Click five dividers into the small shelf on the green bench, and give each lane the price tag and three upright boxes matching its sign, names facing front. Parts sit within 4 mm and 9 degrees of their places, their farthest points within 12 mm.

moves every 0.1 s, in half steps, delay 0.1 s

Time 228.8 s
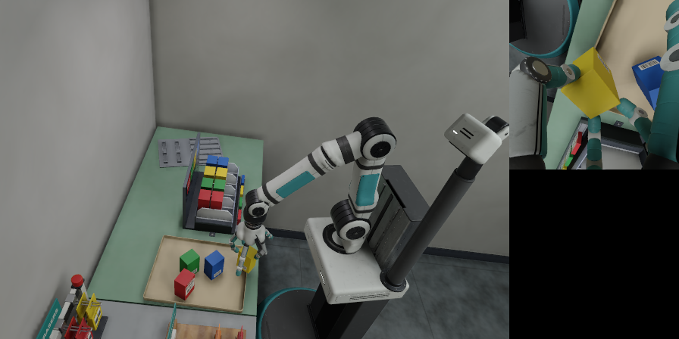C540 R529768454500600500414500551060t500461646i602467638m522531646r478531647l397466638e606638463

R504490499500432500500
R504490499500424500500
R504492501500422500500
R504494501500422500500
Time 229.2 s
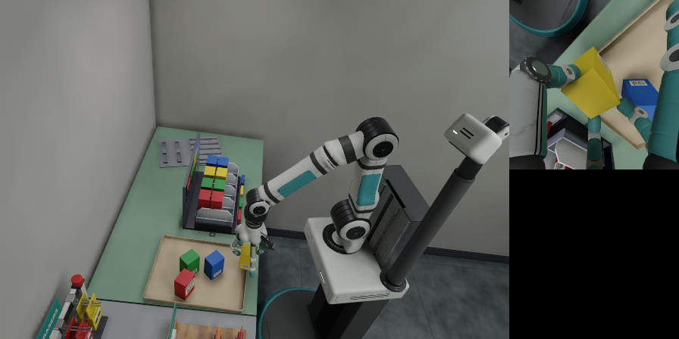C540 R530766454500600500401500511060t500461646i602467638m522531646r478531647l397466638e607638463

R504494501500422500500
R505494503500422500500
R505494505502422499500
R505498505502422499500
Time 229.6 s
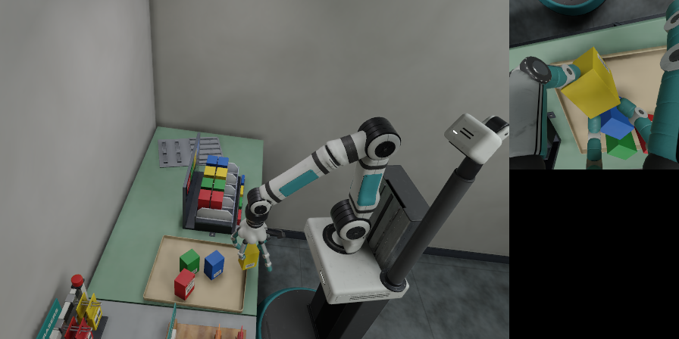C540 R531765454500600500411500455060t500461646i602467638m522531646r478531647l397466638e609638464

R504500505500422500500
R502502508500422500500
R502502508500422500500
R502504506500422500500
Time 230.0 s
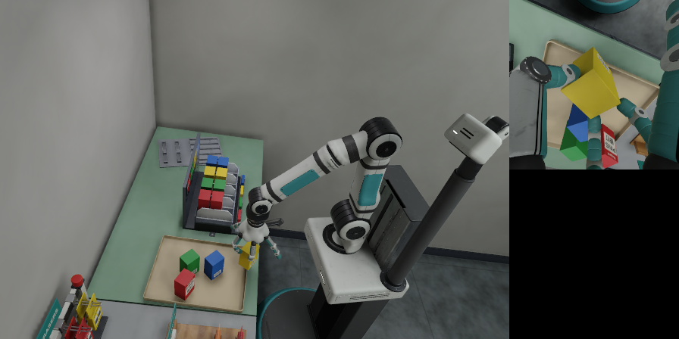C540 R531765455499600501450500414060t500461646i602467638m522531646r478531647l397466638e610638464

R502502506500422500500
R502502508500422500500
R500502508500422500500
R500504508500422500500
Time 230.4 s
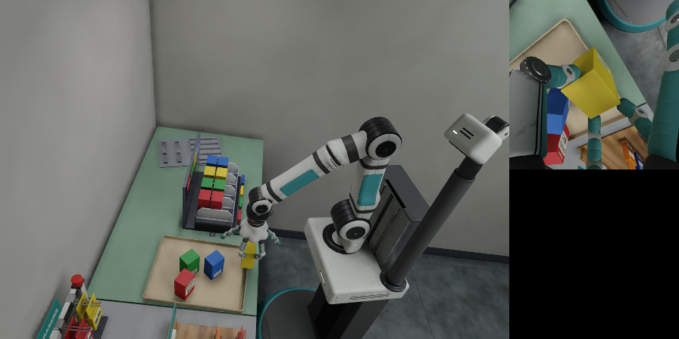C540 R532766456499600500505500400060t500461646i602467638m522531646r478531647l397466638e609638464

R500504508500422500500
R500504508500422500500
R500504508500428500500
R502504506500442500500
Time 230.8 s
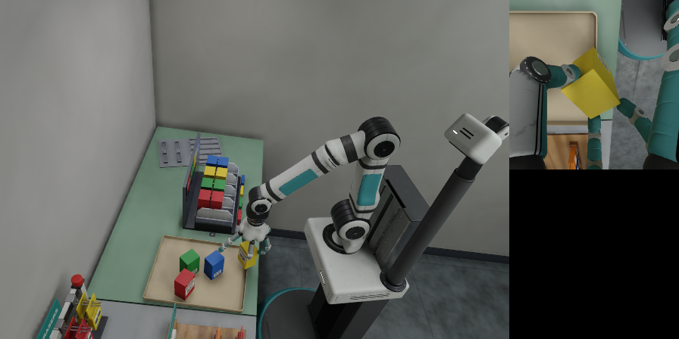C540 R531767457500600500559500419060t500461646i602467638m522531646r478531647l397466638e608638464

R503502503500460500500
R502500501500478500500
R501500502
hold
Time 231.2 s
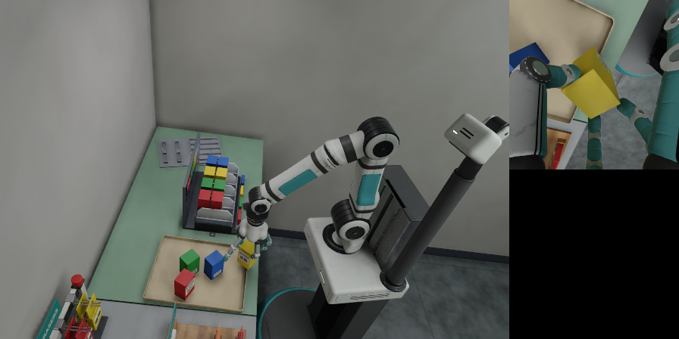C540 R532768458500600500581500442060t500461646i602467638m522531646r478531647l397466638e608638464

hold
R501498502500518500500
R501498502500536500500
R500496500500554500500
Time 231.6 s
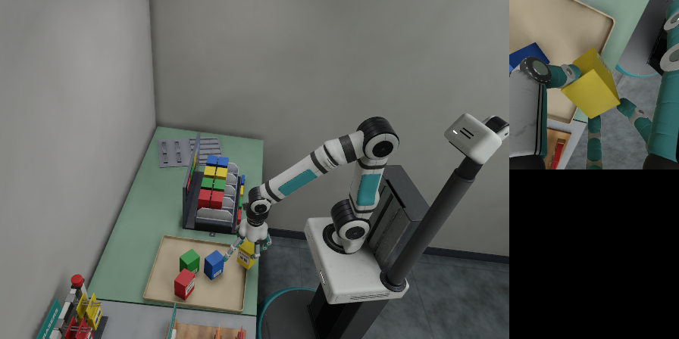C540 R531768458500600500579500438060t500461646i602467638m522531646r478531647l397466638e608638464

R502496499500568500500
R502498501500576500500
R501498502500578500500
R498498501500578500500
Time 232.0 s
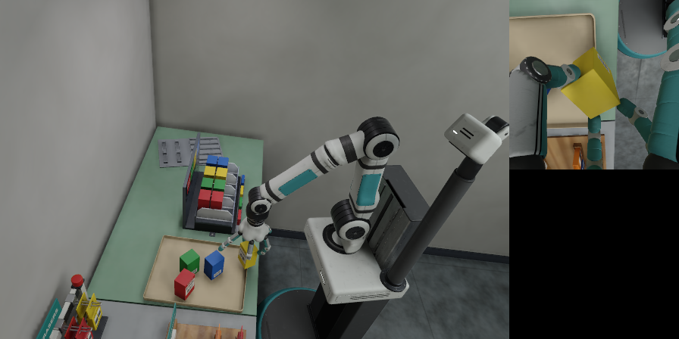C540 R532768457500600500542500409060t500461646i602467638m522531646r478531647l397466638e608638464

R500498500500578500500
R500498500498578501500
R500498500498578501500
R501500502500578500500
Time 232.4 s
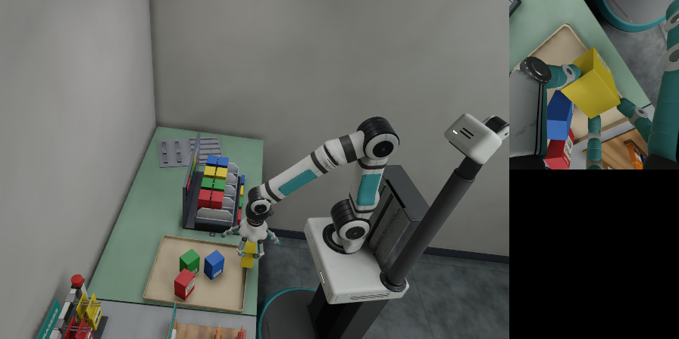C540 R531768457500600500479500402060t500461646i602467638m522531646r478531647l397466638e608638464

R501500502500578500500
R500500500500578500500
R500498500500580500500
R500498500500580500500
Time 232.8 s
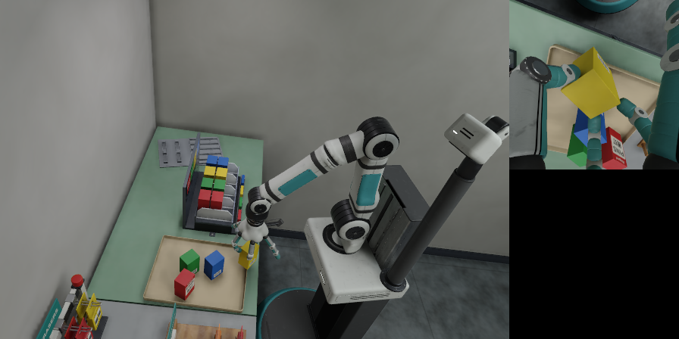C540 R531768457500600500434500425060t500461646i602467638m522531646r478531647l397466638e607638464

R500498500500578500500
R502500501500578500500
R502500501500578500500
R501500502500578500500
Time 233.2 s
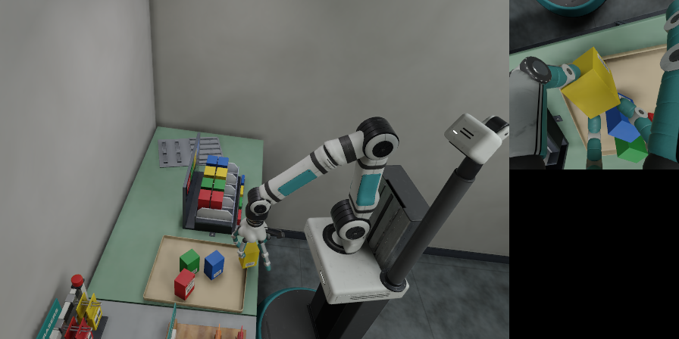C540 R531768457500600500404500473060t500461646i602467638m522531646r478531647l397466638e607638464

R500500500500578500500
R500500500498576501500
R501500502498572501500
R501500502500558500500
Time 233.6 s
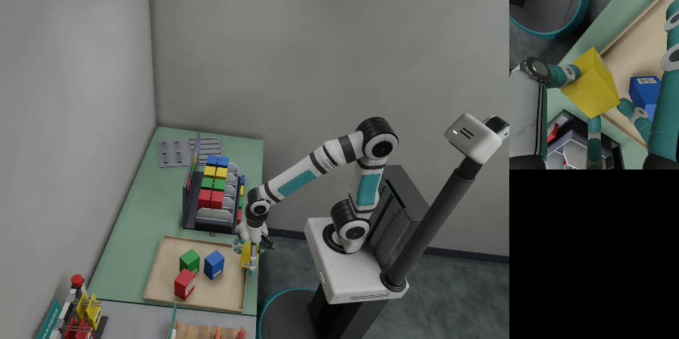C540 R531768457500600500404500529060t500461646i602467638m522531646r478531647l397466638e607638464

R501500502500540500500
R501498502500520500500
R501498502500508500500
hold
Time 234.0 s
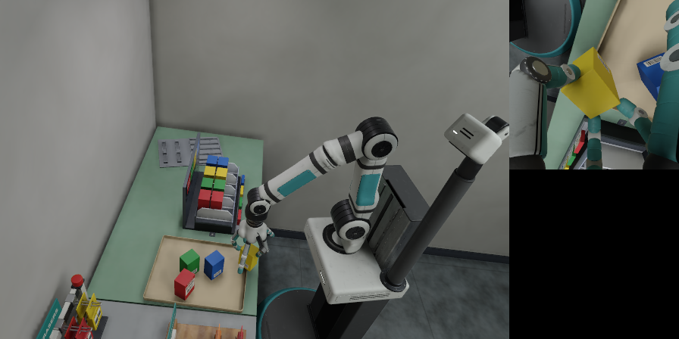C540 R531768457500600500418500558060t500461646i602467638m522531646r478531647l397466638e607638464

hold
R502496501500482500500
R502494501500464500500
R501490502500444500500
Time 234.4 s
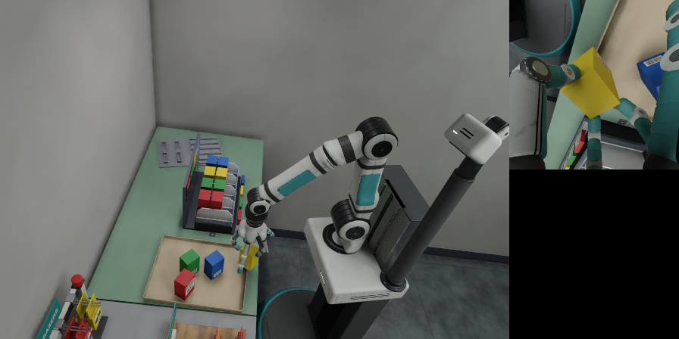C540 R531768457500600500416500555060t500461646i602467638m522531646r478531647l397466638e607638464

R501488502500432500500
R501488502498424501500
R501490502498422501500
R501490504500422500500
